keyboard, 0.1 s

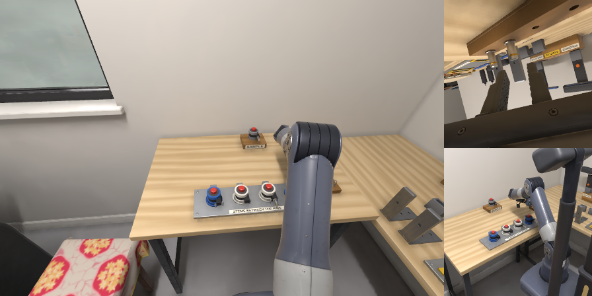R 429 515 520, 80 47 -36, 41 0 91, 27. Base. Camera 584, 0 62 78, 100 0 0

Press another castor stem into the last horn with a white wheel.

> d1 f2 s1
